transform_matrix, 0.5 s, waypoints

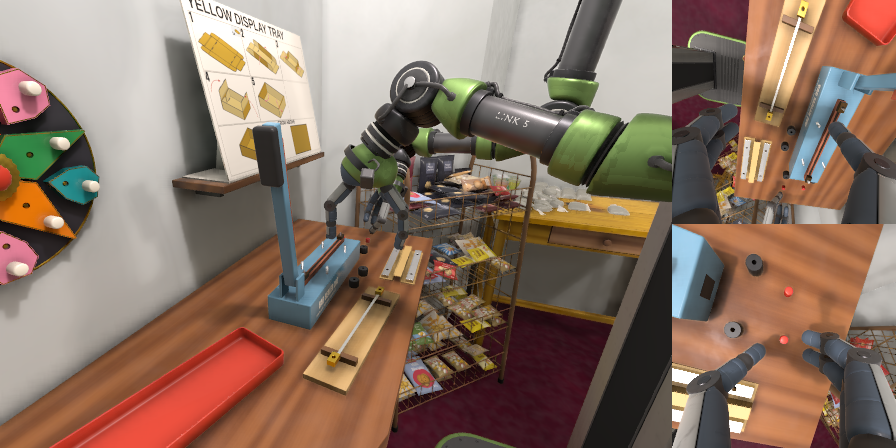R 493 -235 61, 36 0 -93, 38 -91 15, 40, tips 0 -29 146, 12 28 146, -12 28 147. L 425 107 167, 0 0 -100, 99 13 0, 101, tips 0 59 146, 12 -58 147, -12 -58 147. Base. Camera 296 620 382, 31 -88 -35, -94 -34 2
right matrix: 0.850 0.381 0.363 0.493 0.410 -0.912 -0.001 -0.235 0.331 0.149 -0.932 0.061; gripper: 0.040; thumb: 0.000 -0.029 0.146; index: 0.012 0.028 0.146; middle: -0.012 0.028 0.147
left matrix: -0.130 0.992 0.003 0.425 0.992 0.130 0.000 0.107 0.000 0.003 -1.000 0.167; gripper: 0.101; thumb: 0.000 0.059 0.146; index: 0.012 -0.058 0.147; middle: -0.012 -0.058 0.147
base: 0.000 0.000 0.000

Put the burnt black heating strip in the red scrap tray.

right matrix: 0.912 0.409 0.005 0.496 0.409 -0.912 0.002 -0.236 0.005 0.000 -1.000 0.072; gripper: 0.041; thumb: 0.000 -0.030 0.146; index: 0.012 0.027 0.147
left matrix: -0.130 0.992 0.003 0.425 0.992 0.130 -0.001 0.107 -0.001 0.003 -1.000 0.168; gripper: 0.100
